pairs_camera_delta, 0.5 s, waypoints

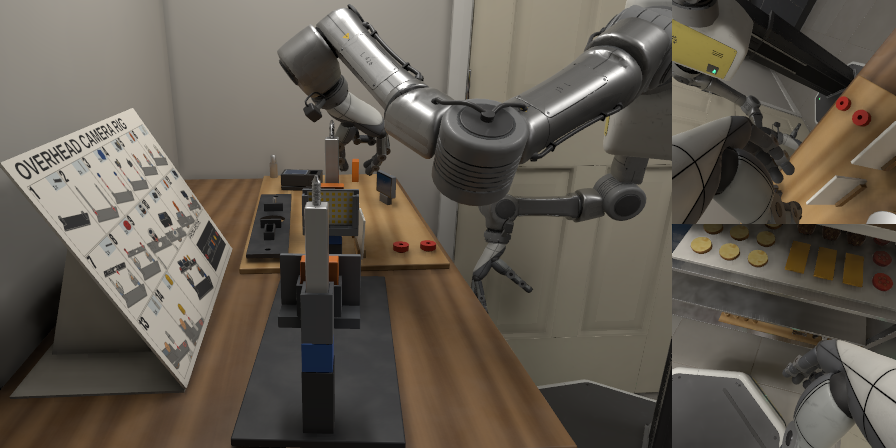R 426 191 1339, 52 85 -7, -81 52 28, 104, tips 9 -10 133, 25 112 135, 7 113 135, -11 113 131. L 39 -110 1002, -11 70 71, -99 1 -17, 29, tips 15 -28 134, 26 -74 135, 7 -74 135, -11 -43 72. Base. Camera 1177, 0 -94 -33

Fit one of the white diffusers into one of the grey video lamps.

R: position x=+0 y=+0 z=+0 thumb thumb_x=+0 thumb_y=+0 thumb_z=+0 index index_x=+0 index_y=+0 index_z=+0 ring ring_x=+0 ring_y=+0 ring_z=+0 | L: position x=+1 y=+22 z=+15 rotation rx=+0.8 ry=+5.4 rz=+2.1 grip=+1 thumb thumb_x=+0 thumb_y=+0 thumb_z=+0 index index_x=+1 index_y=+0 index_z=+0 middle middle_x=+0 middle_y=-1 middle_z=+0 ring ring_x=+0 ring_y=+0 ring_z=+0 | base forward=+0 left=+0 turn_left=+0.0
